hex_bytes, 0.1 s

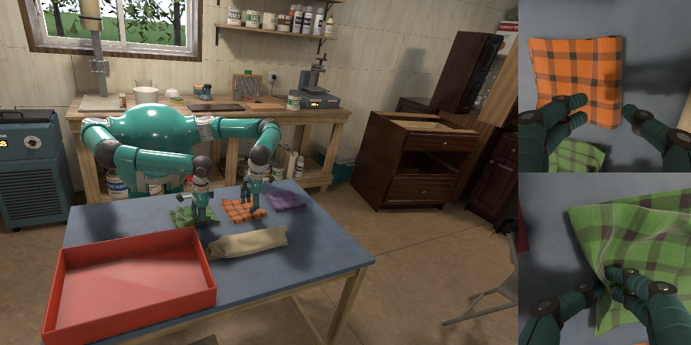R -150 667 855, -4 100 6, -43 -7 90, 0, tips 0 -7 143, 12 8 145, -12 9 145. L 28 618 917, -8 98 17, 41 19 -89, 38, tips 0 28 146, 12 -27 147, -12 -27 147. Base. Camera 689, 5 46 89, 99 -11 0

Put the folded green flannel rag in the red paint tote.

7FD8107D181A808801FFF800800800800800800800800800800800800800800800B20800800800800800800800800800800800800
